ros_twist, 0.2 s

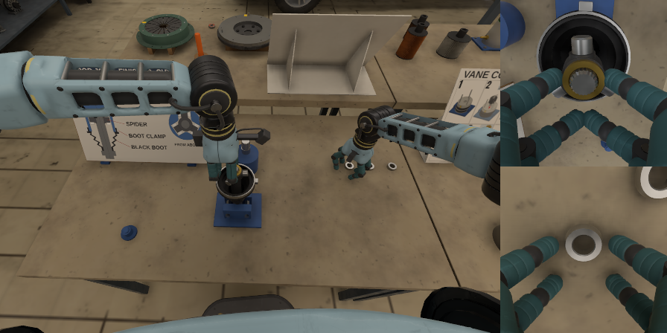R 523 -363 14, 0 0 -100, -76 -66 0, 38, tips 18 -27 131, 19 27 131, -19 27 131, -19 -26 130. L 409 25 226, 0 -1 -100, -100 9 0, 29, tips 19 22 131, 19 -23 132, -19 -5 127, -19 7 127. Base. Head -4 56. Camera 123 -6 661, 55 -4 -83, -8 -100 0

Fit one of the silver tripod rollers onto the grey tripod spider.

right_twist: {linear: {x: 0.000, y: 0.000, z: 0.000}, angular: {x: 0.00, y: 0.00, z: 0.00}}
right_gripper: {position: 0.039}
right_thumb: {thumb_x: 0.000, thumb_y: 0.000, thumb_z: 0.000}
right_index: {index_x: 0.000, index_y: 0.000, index_z: 0.000}
right_middle: {middle_x: 0.000, middle_y: 0.001, middle_z: 0.006}
right_ring: {ring_x: 0.000, ring_y: 0.000, ring_z: 0.000}
left_twist: {linear: {x: -0.004, y: -0.003, z: 0.003}, angular: {x: -0.01, y: 0.01, z: -0.01}}
left_gripper: {position: 0.013}
left_thumb: {thumb_x: 0.000, thumb_y: -0.016, thumb_z: -0.010}
left_index: {index_x: 0.000, index_y: 0.026, index_z: -0.017}
left_middle: {middle_x: 0.000, middle_y: 0.021, middle_z: -0.014}
left_ring: {ring_x: 0.000, ring_y: -0.022, ring_z: -0.014}
cmd_vel: {linear: {x: 0.000, y: 0.000}, angular: {z: 0.00}}
head: {pan: 0.00, tilt: 0.00}
